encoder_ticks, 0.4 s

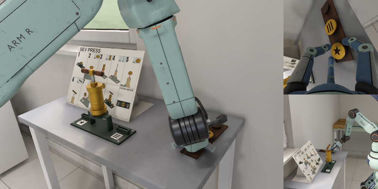R joints 36 43 116 -61 -46 -161, 504 -219 43, 75 17 -64, -62 -15 -77, 44, tips 0 -8 147, 36 20 147, -36 21 147. Torso joints 269. Base. Camera -106 -400 470, 79 47 -39, 48 -88 -8
2463,2536,3371,1349,1520,216,44,0,-8,147,36,20,147,-36,21,147,269,0,0,2048

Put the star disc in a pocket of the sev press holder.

2462,2549,3368,1359,1516,204,45,0,-8,147,35,21,146,-36,21,147,269,0,0,2048
